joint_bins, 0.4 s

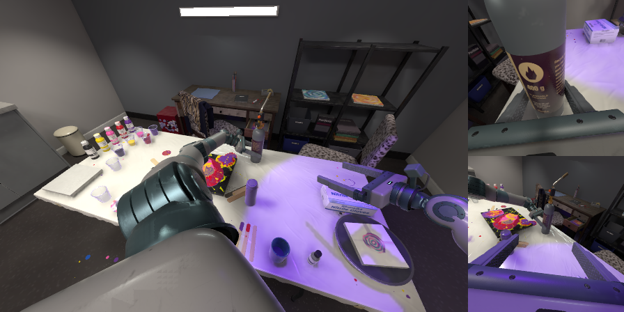R joints 70 14 -76 91 -84 35 -29, 599 243 319, 0 92 -39, 100 0 1, 128. L joints 21 57 -13 38 128 -62 85, 625 700 72, 77 -43 -47, -49 -87 0, 74. Torso joints 745. Camera 96 77 738, 36 66 -66, 88 -48 0

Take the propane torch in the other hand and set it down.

129 129 128 129 128 128 130 255 112 145 132 171 131 128 148 128 128
